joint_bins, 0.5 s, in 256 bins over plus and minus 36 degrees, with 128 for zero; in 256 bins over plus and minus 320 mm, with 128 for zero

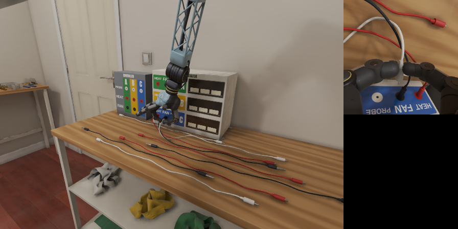R joints 12 75 21 94 -10 13 -105, 712 139 889, 3 32 -95, -32 90 29, 4, tips 0 -14 156, 30 126 156, 0 12 159, -30 126 155. Torso joints 836. Camera 39 -326 1222, 81 49 -33, 53 -85 3

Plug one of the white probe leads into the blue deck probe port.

131 139 130 111 146 119 153 0 128 128 128 128 128 128 128 128 128 128 128 128 128
